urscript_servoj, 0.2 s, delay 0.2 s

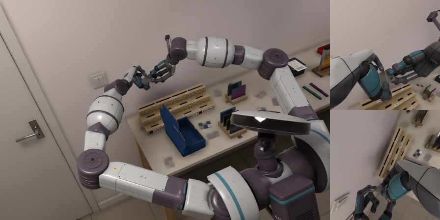R joints 133 19 -86 80 91 -73 160, 868 151 396, 33 82 -46, 19 -54 -82, 2, tips 22 45 153, 30 67 155, 6 67 154. L joints 139 54 -107 89 133 -25 12, 880 178 378, 10 -73 -68, -94 16 -30, 25, tips 24 -27 134, 25 -89 135, 9 -55 79. Torso joints 420. Base. Camera -408 534 1361, 70 -23 -67, -41 -91 -11
servoj([2.3276, 0.3300, -1.4927, 1.3936, 1.5930, -1.2728, 2.7978]) # right
rq_move(252) # right
set_thumb([0.022, 0.045, 0.153]) # right
set_index([0.030, 0.067, 0.155]) # right
set_middle([0.006, 0.067, 0.154]) # right
servoj([2.4297, 0.9504, -1.8624, 1.5511, 2.3188, -0.4440, 0.2105]) # left
rq_move(202) # left
set_thumb([0.024, -0.027, 0.134]) # left
set_index([0.025, -0.089, 0.135]) # left
set_middle([0.009, -0.055, 0.079]) # left
set_torso([0.420])
set_base([0.000, 0.000, 0.0000])

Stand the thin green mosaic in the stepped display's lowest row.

servoj([2.3273, 0.3300, -1.4919, 1.3937, 1.5936, -1.2720, 2.7961]) # right
rq_move(255) # right
set_thumb([0.024, 0.060, 0.148]) # right
set_index([0.030, 0.056, 0.150]) # right
set_middle([0.006, 0.062, 0.152]) # right
servoj([2.4285, 0.9499, -1.8614, 1.5504, 2.3194, -0.4448, 0.2089]) # left
rq_move(199) # left
set_thumb([0.024, -0.026, 0.134]) # left
set_index([0.025, -0.090, 0.135]) # left
set_middle([0.009, -0.054, 0.080]) # left
set_base([0.000, 0.000, -0.0001])
